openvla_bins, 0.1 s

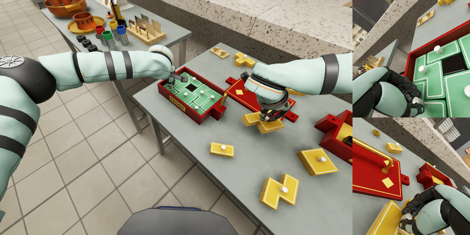R 296 1 464, 1 56 83, 100 -8 4, 7, tips 13 30 104, 20 49 106, 5 50 106. L -23 -142 599, 0 53 85, -14 84 -52, 10, tips 12 -28 105, 21 -49 106, 5 -51 106. Base. Camera 472, -1 -56 -83

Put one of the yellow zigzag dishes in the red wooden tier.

148 125 121 128 138 140 0 128 128 128 128 128 128 128 128 128 117 128 120 128 123 121 60 128 131 128 128 124 128 128 126 128 128 128 128
